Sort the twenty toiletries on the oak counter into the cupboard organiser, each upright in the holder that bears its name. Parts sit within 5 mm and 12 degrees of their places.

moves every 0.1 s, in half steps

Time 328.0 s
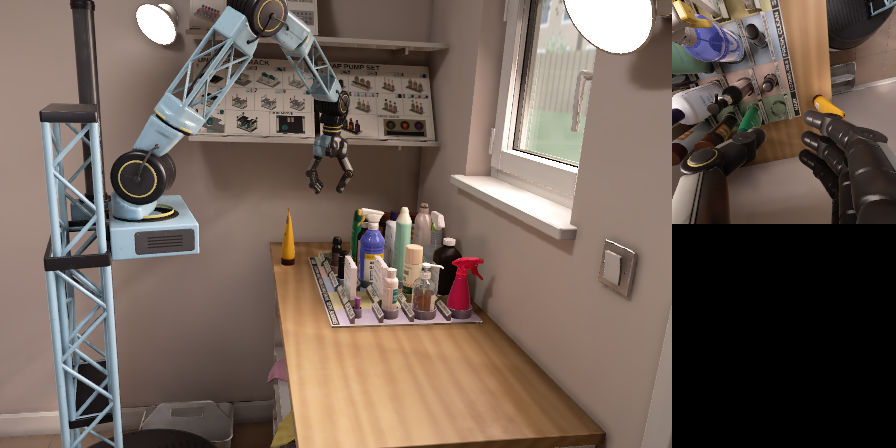C514 R491586704498599511401497511047t500463676i530533678m500534678r470533678e446458608

R400516523510476498500
R402524523510478500500
R411538523508480501500
R419552524508482499500
R437554523506486499500
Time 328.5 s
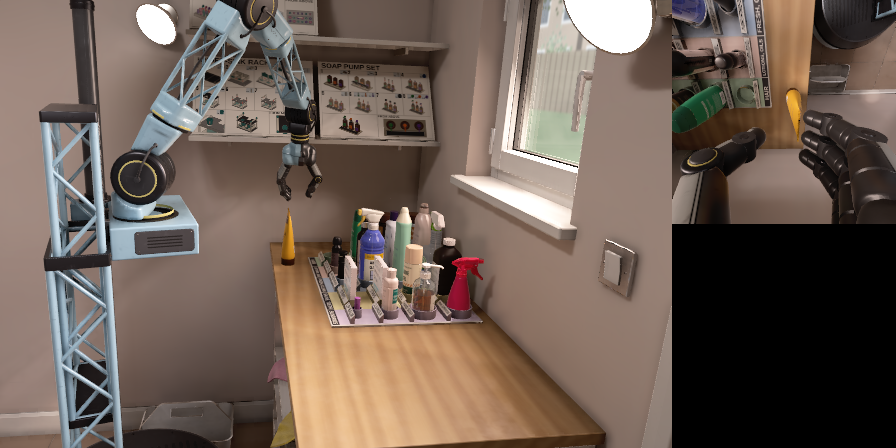C514 R466595710498598518400500490047t500464676i530533678m500534678r470533678e441455611

R464546514504492501500
R485532507502496502500
R496516503
hold
R500500500
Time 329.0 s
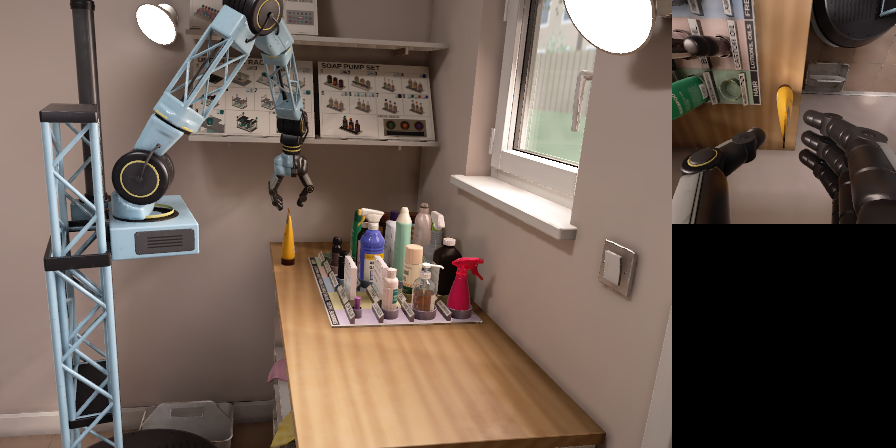C514 R461602712497598520401500486047t500464676i530533678m500534678r470533678e444458614

hold
hold
hold
R499522504t500503500i500497500m500497500r500497500
R498548511t500505500i500495500m500495500r500496500
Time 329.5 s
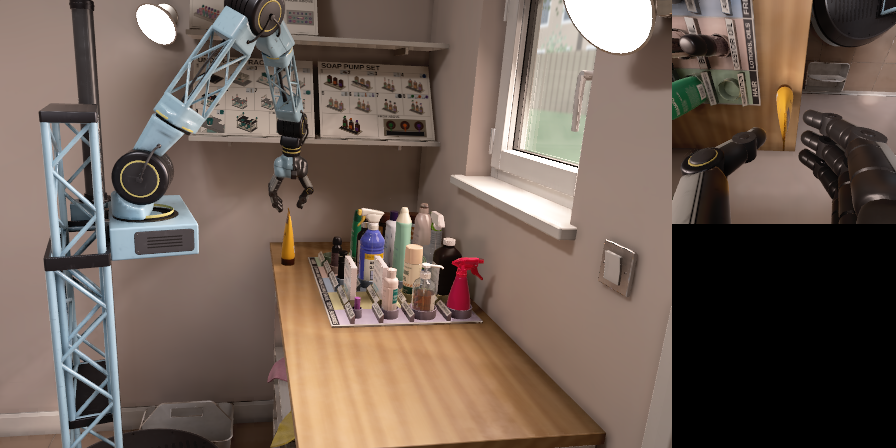C514 R461606713497598520401499486045t500465676i530532678m500533678r470532678e444458615

R498564514500498500500i500495500r500496500
R498564514t500505500i500495500m500495500r500496500
R497552509t500505500i500495500m500495500r500496500
R499536506i500497500r500496500
R499516504m500499500r500499500
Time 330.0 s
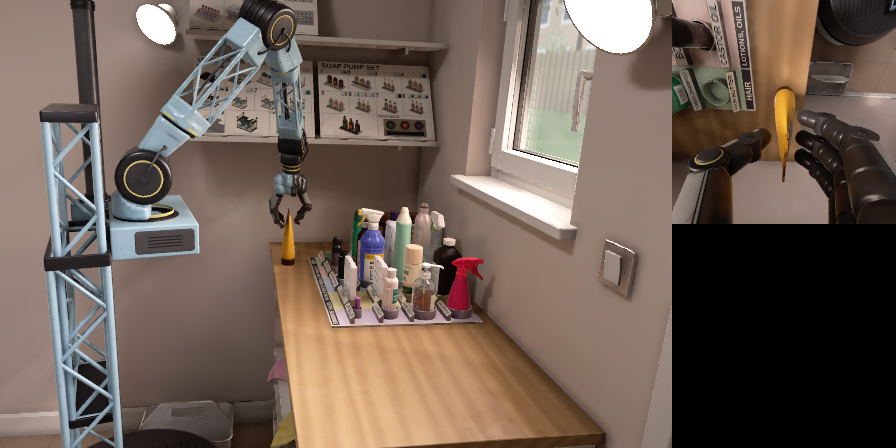C514 R460619716496598520401499486031t500471676i530525678m500526678r470526678e451465625

R500504500t500507498i500496499m500497499r500497499
Rt500499500i500499500m500501500r500501500
Rt500504499i500498500m500498500r500498500
Rt500499501m500500501r500500501
Rt500503501i500496501m500496501r500496501
Rt500503501i500496500m500495500
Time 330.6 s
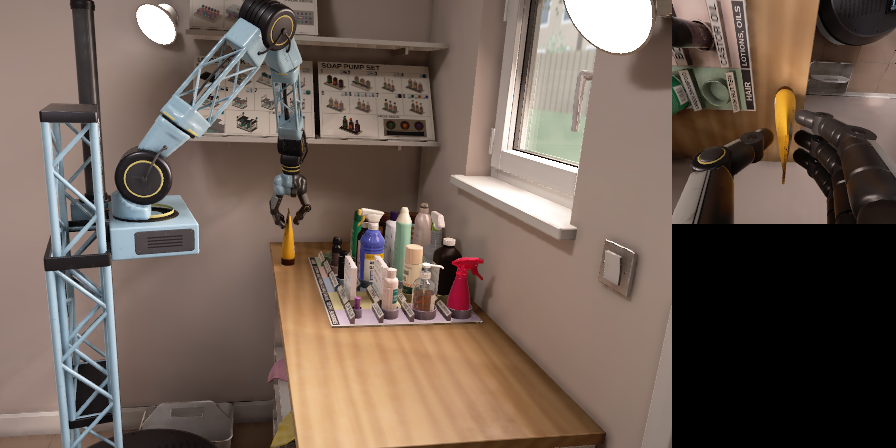C514 R460619716497598520401500486025t500475676i530522678m500523679r470524678e451466625

Rt500504501i500495500m500494500r500495500
Rt500505500i500494500m500494500r500494500
Rt500505500i500495500m500495500r500494500
Rt500506500i500495500m500494500r500495500
Rt500500499i500494500m500499500r500494500
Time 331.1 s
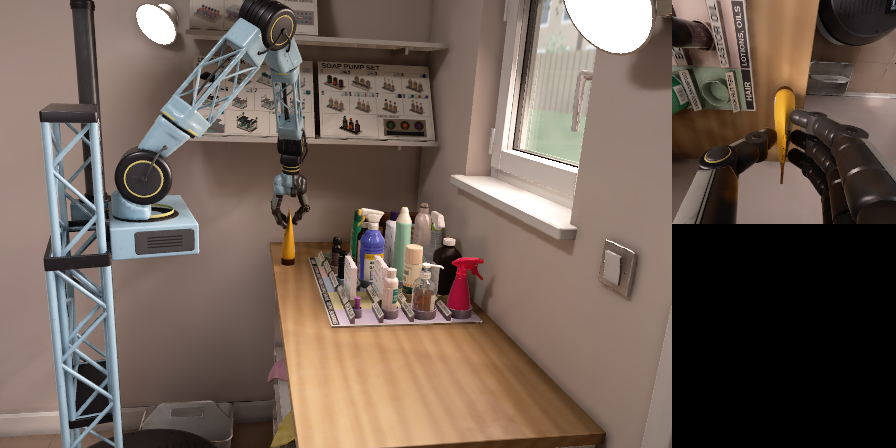C514 R460619716497598520401500486015t500479677i530516679m500518679r470516678e451466625

Ri500499500m500500499r500494500
Rt500500499r500494500
Rt500503499i500498499m500497499r500499499
Rt500509497i500494498m500494498r500498498
Rt500515494i500490496m500491497r500495497
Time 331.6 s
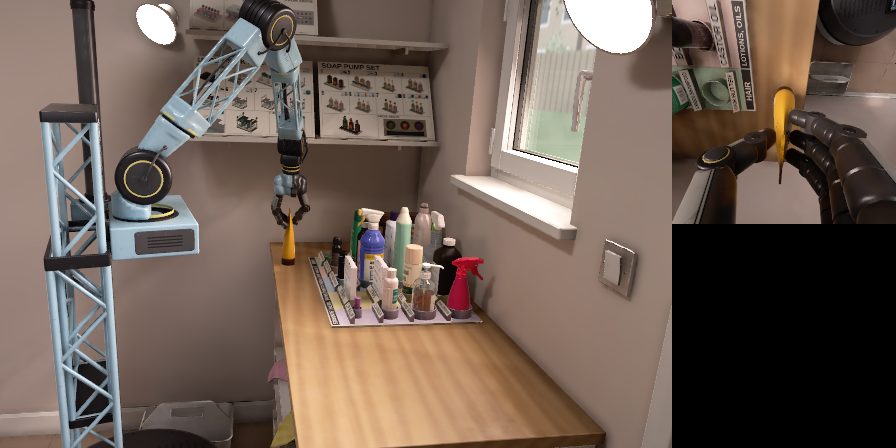C514 R460619716497598520401499486015t500479676i530514678m500517678r470513678e451466625

Rt500519493i500489496m500490497r500492497
R500496500t500518493
R502470500m500490497
R508442501
R531420503
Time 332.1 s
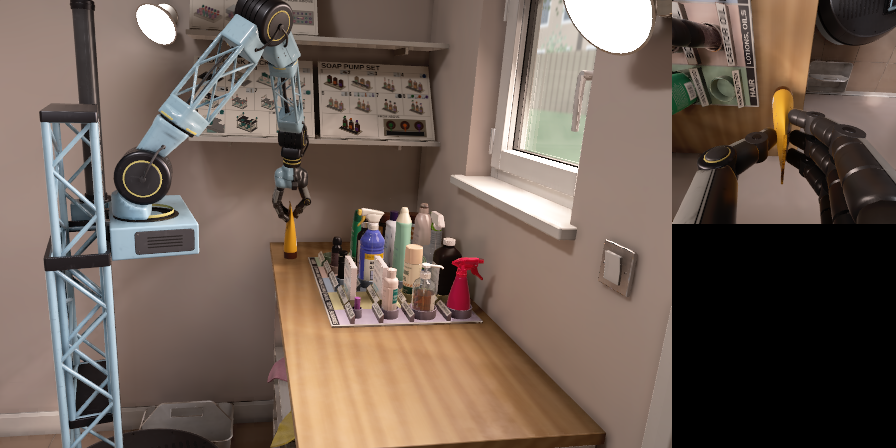C514 R462611716497598520401500486013t500480675i530513678m500517678r470513678e449463622

R556414507
R579426509500498502500
R593444508501498504500
R605468508
R607490508499500504500
